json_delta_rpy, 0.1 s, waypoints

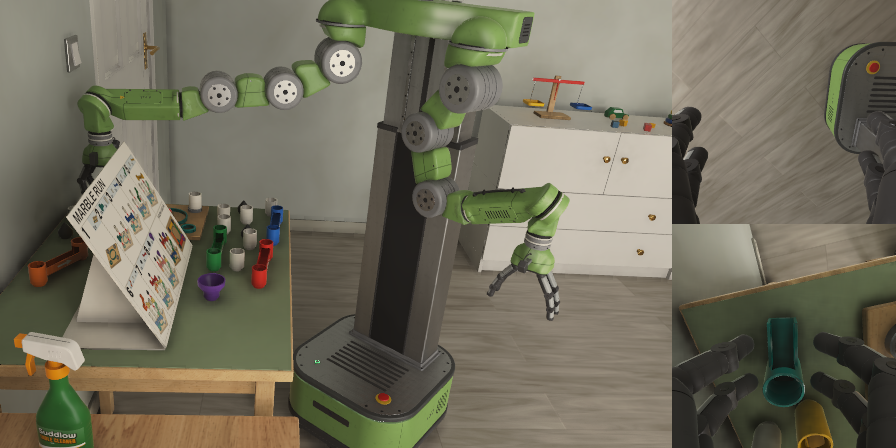R 557 -598 40, 0 0 -100, -52 86 0, 46, tips 18 -31 146, 18 31 146, -18 30 146, -18 -31 146. L 122 445 -21, 0 0 -100, 0 -100 0, 126, tips 18 74 147, 18 -74 147, -18 -74 147, -18 74 147. Base. Camera 1406 772 688, -75 -52 -41, -60 79 9

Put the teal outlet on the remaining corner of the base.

{"right": {"position": {"x": 0.8, "y": -0.9, "z": -9.0}, "rotation": {"roll": -0.3, "pitch": -0.2, "yaw": 0.3}, "thumb": {"thumb_x": 0.0, "thumb_y": 0.2, "thumb_z": 0.0}, "index": {"index_x": 0.0, "index_y": 1.1, "index_z": -0.1}, "middle": {"middle_x": 0.0, "middle_y": -0.4, "middle_z": 0.2}, "ring": {"ring_x": 0.0, "ring_y": 0.5, "ring_z": 0.1}}, "left": {"position": {"x": -0.1, "y": 0.1, "z": -0.1}, "rotation": {"roll": -0.1, "pitch": -0.1, "yaw": 0.0}}, "base": {"forward": 0.0, "left": -0.5, "turn_left": 0.0}}
